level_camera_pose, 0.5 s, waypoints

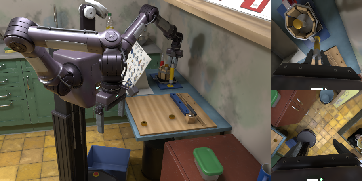R -61 498 735, 0 100 0, -50 0 -87, 110. L 299 666 1711, -4 100 -8, 91 0 -42, 25. Base. Camera 842, 2 46 89, 100 -5 0
R485624434500600500450500413110 L575667678496600492591500458025 B500500500

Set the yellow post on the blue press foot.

L575670678496600492591500458014
